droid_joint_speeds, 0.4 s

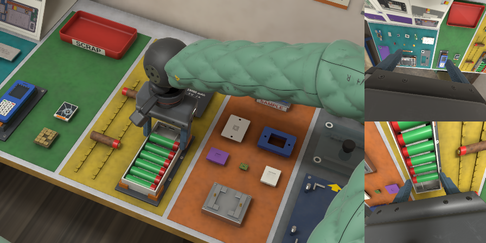R joints 128 13 -122 112 -59 60 72, 623 102 42, 0 0 -100, -13 99 0, 71. L joints 153 66 -134 92 112 -105 19, 676 605 303, 0 0 -100, 0 -100 0, 110. Torso joints 474. Camera 6 -255 932, 57 30 -76, 51 -86 5

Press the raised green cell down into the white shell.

[0.02, 0.02, 0.03, 0.00, 0.03, 0.04, -0.01, 0.65, 0.00, 0.00, 0.00, 0.00, 0.00, 0.00, 0.00, 0.00, 0.000]
